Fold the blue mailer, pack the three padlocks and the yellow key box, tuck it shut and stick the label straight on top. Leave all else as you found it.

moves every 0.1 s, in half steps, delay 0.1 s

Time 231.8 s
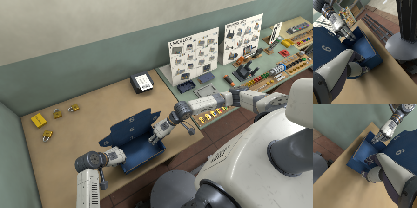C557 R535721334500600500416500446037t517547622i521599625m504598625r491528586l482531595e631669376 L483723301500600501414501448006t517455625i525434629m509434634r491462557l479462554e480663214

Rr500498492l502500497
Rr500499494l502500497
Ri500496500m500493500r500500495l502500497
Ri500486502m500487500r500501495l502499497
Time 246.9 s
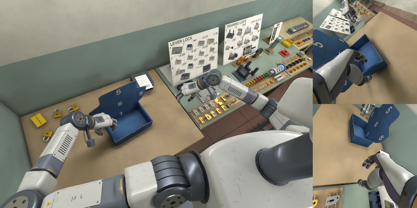C557 R569705389499600502400499494047t515516624i524577625m506578625r490540567l479539559e663661352 L465705336499600502418501443046t515483624i524422625m506422625r490460566l478461560e441631247

Re502524510 Le502536488
Re502526510 Le503546487
Re502528510 Le504550488
Re502528510 Le504552488
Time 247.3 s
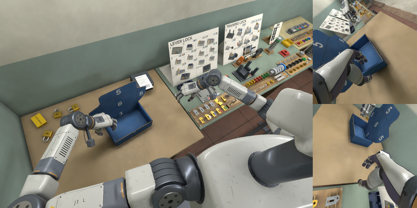C557 R569705389499600502400499494047t515516624i524577625m506578625r490540567l479539559e664666354 L465705336499600502418501443046t515483624i524422625m506422625r490460566l478461560e441639245

Re501528511 L500498500e505552491
Re501528511 Le503552493
Re498528512 Le502552494
Re500528510 Le503548497
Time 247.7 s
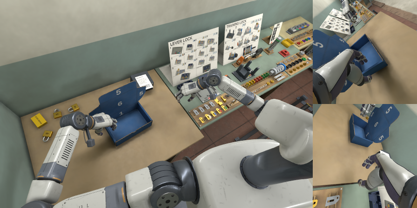C557 R569705389499600502400499494047t515516624i524577625m506578625r490540567l479539559e664672356 L465705336499600502418501443046t515483624i524422625m506422625r490460566l478461560e442649243

Re498526512 Le501544498
Re498526512 Le500544500
Re498528512 Le500546500
Re497528510 L500500500e499544502
